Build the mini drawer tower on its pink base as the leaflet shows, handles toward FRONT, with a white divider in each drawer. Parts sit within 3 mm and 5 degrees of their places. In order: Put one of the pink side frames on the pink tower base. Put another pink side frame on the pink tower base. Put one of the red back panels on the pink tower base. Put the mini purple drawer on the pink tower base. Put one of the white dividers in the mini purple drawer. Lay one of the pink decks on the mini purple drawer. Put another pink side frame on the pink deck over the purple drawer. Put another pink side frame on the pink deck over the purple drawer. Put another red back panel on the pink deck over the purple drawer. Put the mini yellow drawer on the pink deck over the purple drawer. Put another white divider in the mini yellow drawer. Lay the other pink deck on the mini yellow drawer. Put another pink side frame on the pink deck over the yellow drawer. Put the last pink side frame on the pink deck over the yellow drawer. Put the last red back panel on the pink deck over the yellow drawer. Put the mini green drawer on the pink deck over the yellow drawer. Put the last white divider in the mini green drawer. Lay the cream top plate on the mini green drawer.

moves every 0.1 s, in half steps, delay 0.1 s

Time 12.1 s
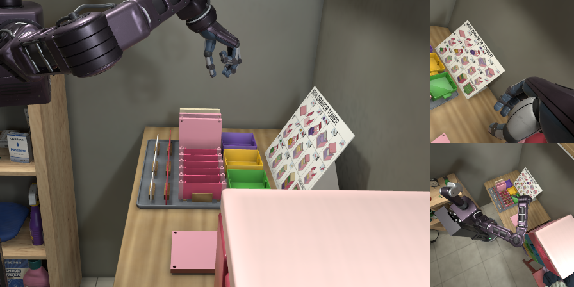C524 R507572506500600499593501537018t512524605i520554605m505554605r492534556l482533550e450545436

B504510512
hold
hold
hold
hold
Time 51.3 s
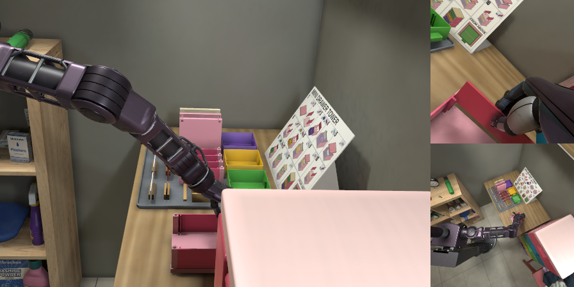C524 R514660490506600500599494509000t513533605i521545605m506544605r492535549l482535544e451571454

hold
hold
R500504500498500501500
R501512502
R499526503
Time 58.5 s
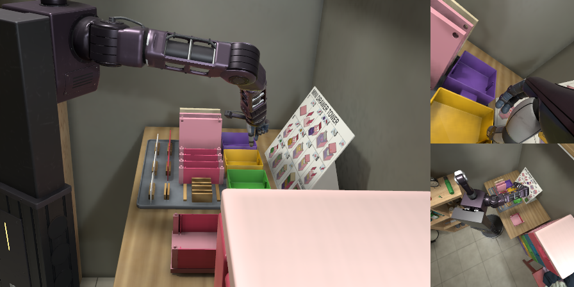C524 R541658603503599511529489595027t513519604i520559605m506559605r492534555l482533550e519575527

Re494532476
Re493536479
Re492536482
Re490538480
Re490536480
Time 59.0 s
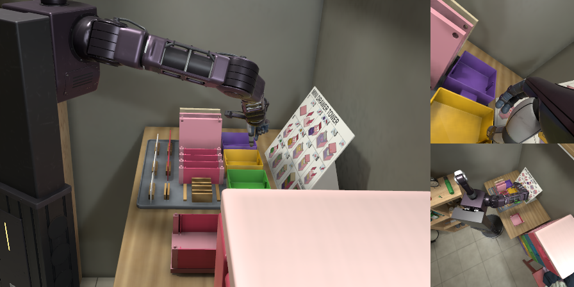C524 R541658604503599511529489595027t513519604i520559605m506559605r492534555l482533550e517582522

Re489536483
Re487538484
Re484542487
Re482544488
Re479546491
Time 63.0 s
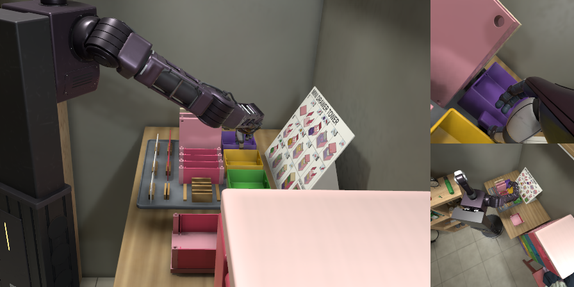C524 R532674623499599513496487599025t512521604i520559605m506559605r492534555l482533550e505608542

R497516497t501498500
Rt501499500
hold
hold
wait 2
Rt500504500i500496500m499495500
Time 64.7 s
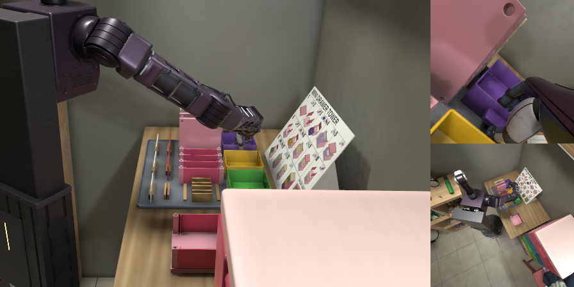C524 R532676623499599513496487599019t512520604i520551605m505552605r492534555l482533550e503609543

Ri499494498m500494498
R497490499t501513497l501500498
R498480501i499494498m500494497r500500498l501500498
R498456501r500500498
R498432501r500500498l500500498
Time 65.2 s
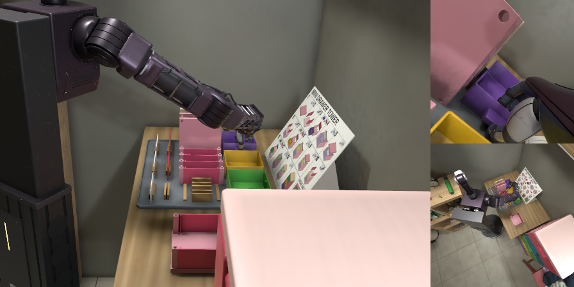C524 R532674623499599513496487599017t513522604i520551605m506551605r492534552l483533547e504609542

R497406499e537450463
R497386499m499493497r500500498l500500498
R497376499
R497372499
R497386499r499501498l500501499
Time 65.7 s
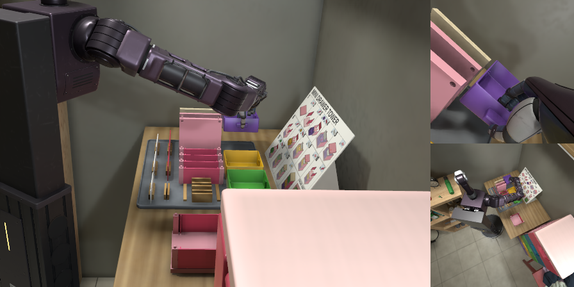C524 R532648623500599513496487599017t512522604i520551605m505551605r492534549l482533544e512597534

R497414499
R497446499
R496474502
hold
R498498501
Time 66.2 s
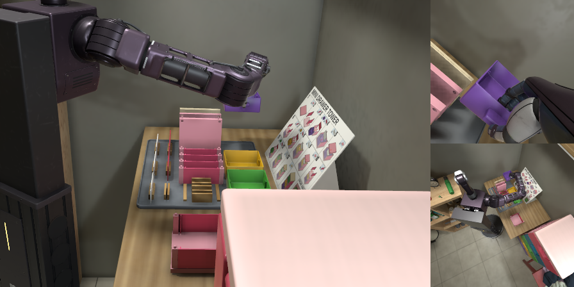C524 R532632623499599512496487599017t512522604i520551605m505551605r491535548l482534543e515589531

hold
B499501500
B494505497
B486514491
B476524484
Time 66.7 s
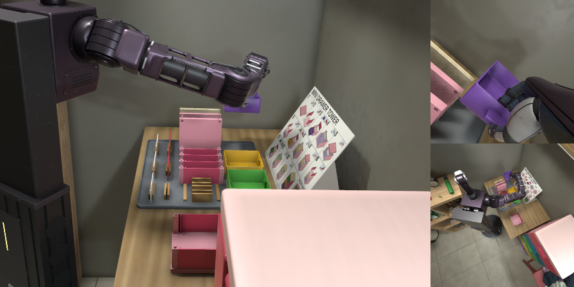C524 R531633622499599512496488599017t512522604i520551605m505551605r491535548l482534543e514589531

B467532478
B461537475
B458541473
B457542472
B459540473
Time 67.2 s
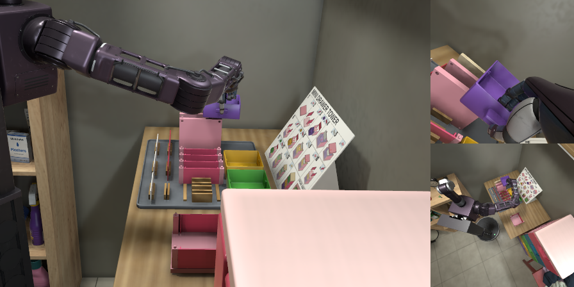C524 R511632604501599513505487599017t512522604i520551605m505551605r491535548l482534543e489589516

B465535477
B471529481
B481519487
B490509494
hold
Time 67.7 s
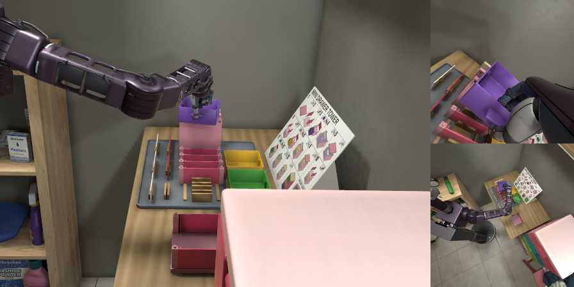C524 R493632591502599513512487598017t512522604i520551605m505551605r491535548l482534543e463589504

hold
hold
hold
hold
hold
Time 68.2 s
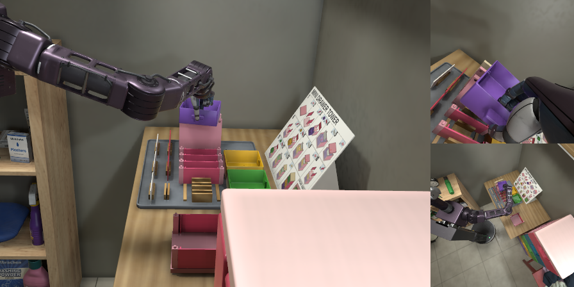C524 R494632591501599512512487598017t512522604i520551605m505551605r491535548l482534543e463589504

hold
hold
Re496512502
Re489532505
Re484544509
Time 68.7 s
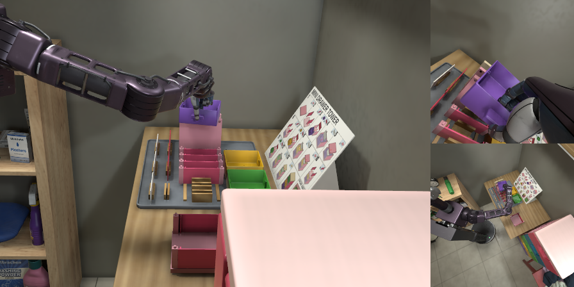C524 R494632591501599512512488598017t512522604i520551605m505551605r491535548l482534543e462590504

R496498502e482548514
Re479548517
Re477548523
Re476546525
Re474546531
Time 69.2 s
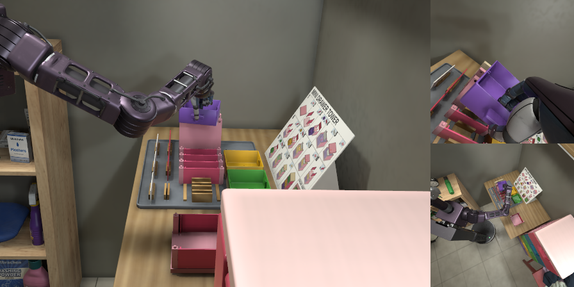C524 R494632591501599513512487598017t512522604i520551605m505551605r491535548l482534543e458602508

Re472544536
Re471542540
Re475532534
hold
R497498499
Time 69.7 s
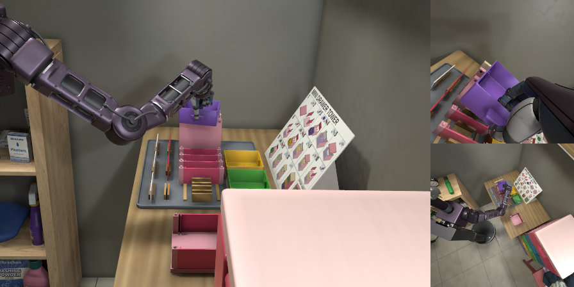C524 R494632591501599513512487598017t512522604i520551605m505551605r491535548l482534543e450613516

hold
hold
hold
R493480483496508495500e508492473
R489468457492518490500e516482435
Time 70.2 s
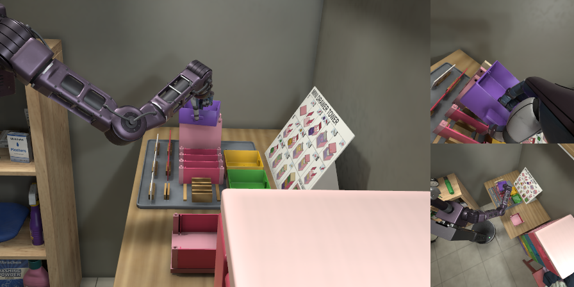C524 R494632591502599512513488598017t512522604i520551605m505551605r491535548l482534543e450613517

R482474416486532486500e517468385
R477488382480546483500e512446352
R474496366479552481500e507418341
R471500363482554484500e497402354
R472502362486554488500e485398372
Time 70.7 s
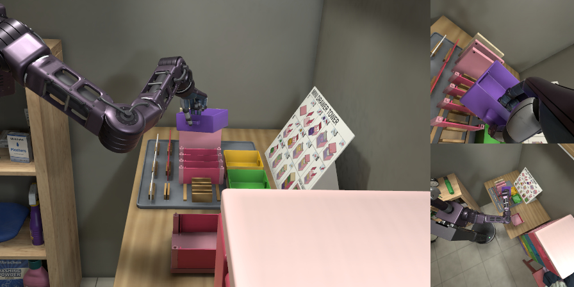C524 R491628565517598494545498589017t512522604i520551605m505551605r491535548l482534543e453602488

R476500365492554490500e480380391
R481498382497546493500e491328421
R481498402500538494500
R481498408503536497500e496304500
R481498393508544499500
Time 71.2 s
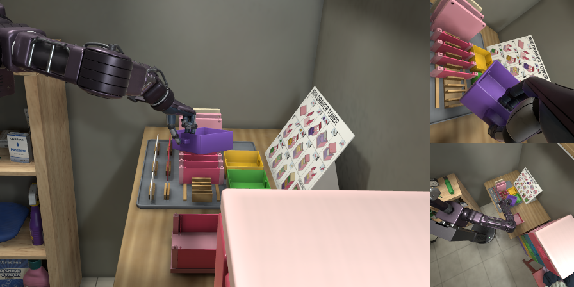C524 R485629534520596482576496565017t512522604i520551605m505551605r491535548l482534543e451564465

R482496369516552496500
R478496355522556495500
R476502356526556495500
R478524370528550495500
R482554390526544494500
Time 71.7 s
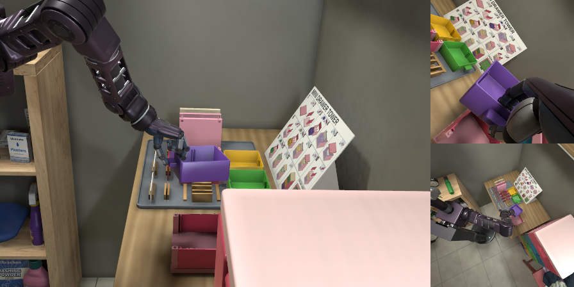C524 R481629500516598492596486523017t512522604i520551605m505551605r491535548l482534543e440536460

R490594428517530495500
R495618467508514499500
R500608494
R499578503
R497540503
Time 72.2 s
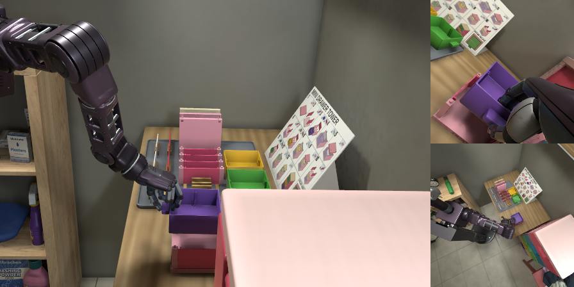C524 R479653487517598500598483505017t512522604i520551605m505551605r491535548l482534543e441552455

hold
hold
hold
hold
Rt502511498m500492496r500501499l500501499
hold
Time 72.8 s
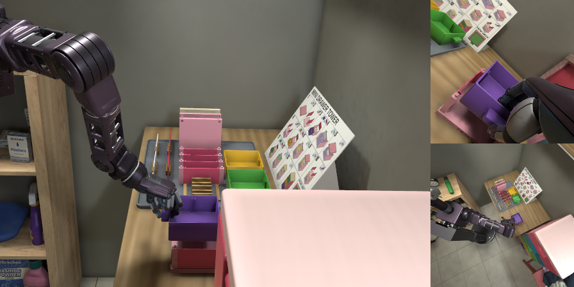C524 R479656487518598500598483504017t512522604i520551605m505551605r491535548l482534543e444557456

R499498503
hold
R500498504499500498500
hold
hold
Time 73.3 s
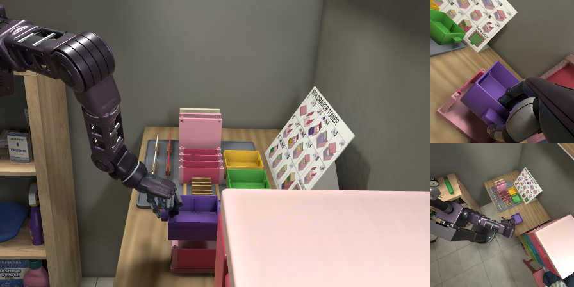C524 R479656488518598499598482504017t513521605i520551605m506551605r491536547l482535542e444557456

hold
R497502499507500501500
R497508499515500505500
R497512499512500504500t500512497
R498512501
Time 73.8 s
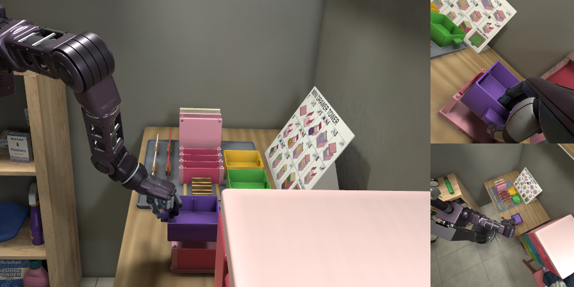C524 R479657488517599504599483504017t513521605i520551605m506551605r491536547l482535542e443557456

R500510500498500501500
R499506498496500500500
R499506503491500499500
R498508505488500498500
R499510507488500498500
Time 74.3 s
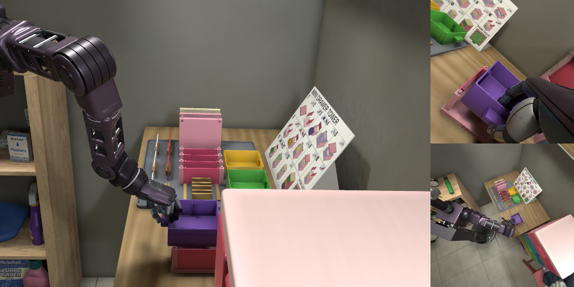C524 R479660487516599503599484504017t513521604i520551605m506551605r491536547l482535542e444559457

R499508507
R499504507496500500500
hold
hold
R500498500
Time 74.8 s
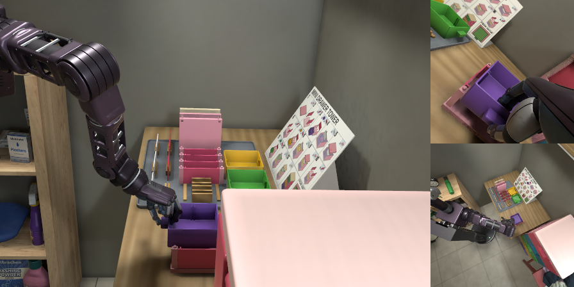C524 R479661488516599497599484505017t513521604i520551605m506551605r491536547l482535542e445562458

hold
R500504500
R498512501502502499500
R501524502
R503534503
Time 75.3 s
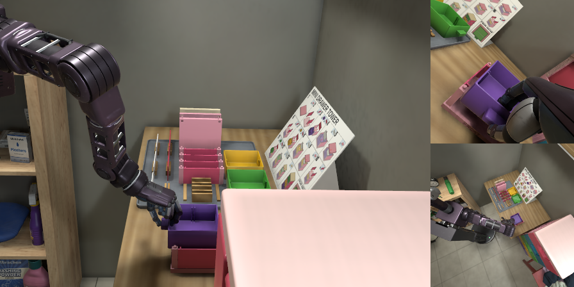C524 R479663488516599498599484504017t513521604i520551605m506551605r491536547l482535542e446563458

R505536502
R505532502
R505524502
R505516502
R504510500
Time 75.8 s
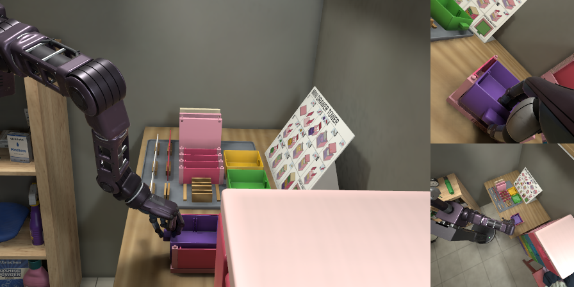C524 R480671488516599498599484504017t513521604i520551605m506551605r491536547l482535542e448570460

R503506501
R501504502
hold
hold
hold
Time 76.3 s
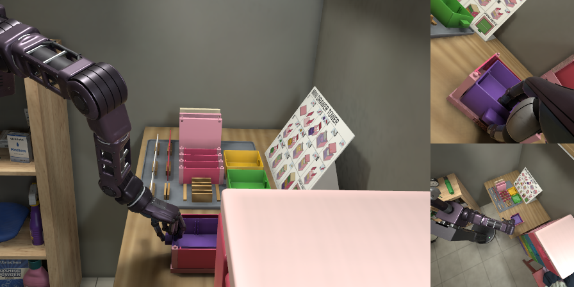C524 R481673488516599498599484504017t513521604i520551605m506551605r491536547l482535542e448572461

Rt500506499i500497499m499496499
Rt500499500i500499500m500499500
R499496503t500498500i500502500m500502500
R499492503t500496500i500504500m501504500
R498482501t500495500i500509500m500509500r500500501l500500501
R498468501t500496500m500508500r500498505l500498504
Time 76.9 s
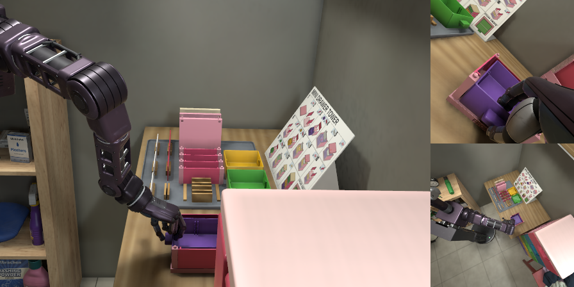C524 R481672488516599498599484504021t513519605i520553605m506553605r491536547l482535542e448572461

R498454501t500501500r500499504l500499503
R499446503l501498505
R501446502m499500500r500500502
R501454502l501499503
R499472503r500500502
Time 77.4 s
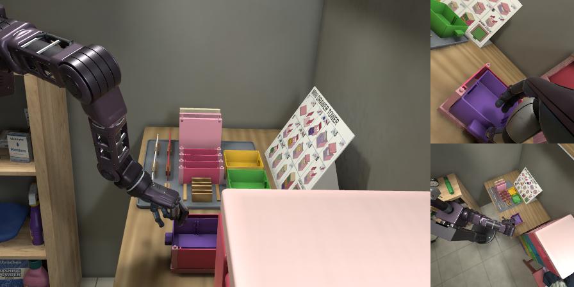C524 R481661488516599498599484504030t513518605i520560605m506560605r492534551l482533548e445562458

Rr500500502l500500501
Rl500500501
Rr500500502l500500501
hold
B498503505
B494510517
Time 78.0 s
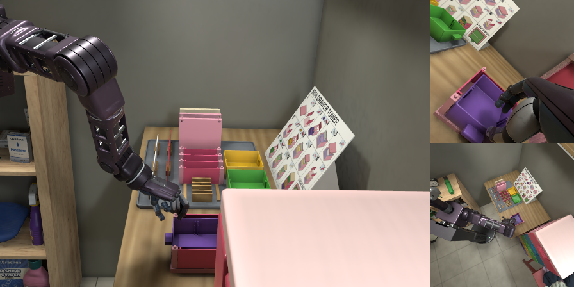C524 R481658488516599498599484504030t513518605i520560605m505560605r492534555l482533550e444559457

B489517530
B488518531
B492511519
hold
R509506496
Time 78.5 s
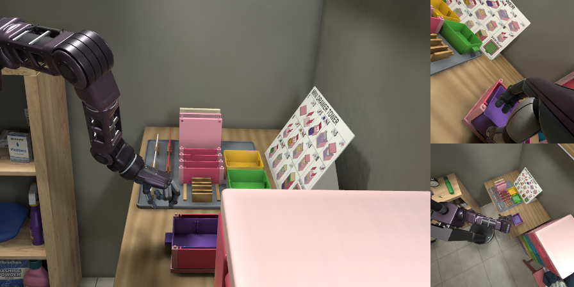C524 R474657501517599499598483512030t513518605i520560605m505560605r492534555l482533550e442559466

hold
hold
hold
hold
hold
